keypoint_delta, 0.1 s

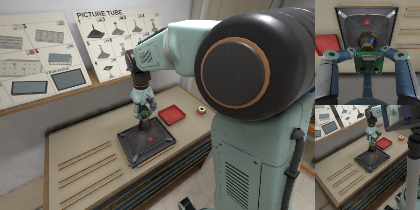R -64 426 418, -1 100 0, -100 -1 -3, 31, tips 0 -26 145, 20 13 144, -18 11 144. Base. Camera 662, 0 67 74, 100 0 0

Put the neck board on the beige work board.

R500493501485500500515500501t500506498i494494498m503498499 B500500500
